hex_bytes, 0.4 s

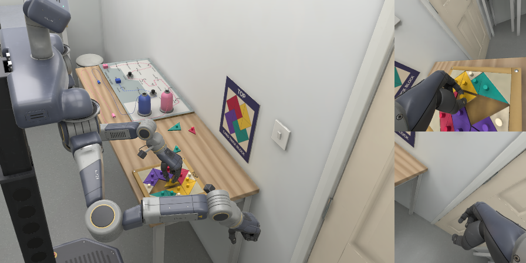R 210 951 767, 0 100 0, 90 0 45, 18, tips 15 24 125, 15 70 126, 7 43 74, -10 40 66, -22 39 60. L -27 1051 1124, 0 100 1, -95 -1 32, 1, tips 15 -35 124, 16 -58 125, 7 -44 67, -10 -41 59, -21 -40 54. Base. Camera 1094, 4 58 81, 100 -8 0

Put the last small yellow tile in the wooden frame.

800800800800800800D0B8008008008008008008008008008008008008008008007F67AE8838087FB801FFF800800800800800800800800800800800800800800800800800800
